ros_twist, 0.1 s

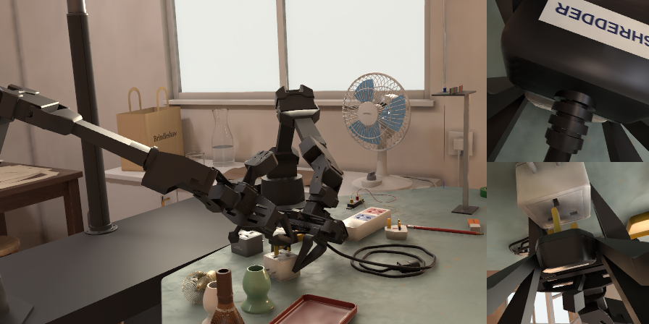R 437 -29 82, 22 74 -64, -96 27 -3, 49. L 438 -20 19, -7 -67 -74, -99 15 -3, 56. Camera 1066 -839 424, -65 74 -19, 76 65 -6

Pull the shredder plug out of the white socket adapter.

right_twist: {linear: {x: -0.005, y: 0.007, z: 0.021}, angular: {x: 0.07, y: 0.22, z: -0.07}}
right_gripper: {position: 0.044}
left_twist: {linear: {x: 0.000, y: 0.000, z: 0.000}, angular: {x: 0.00, y: 0.00, z: 0.00}}
left_gripper: {position: 0.052}
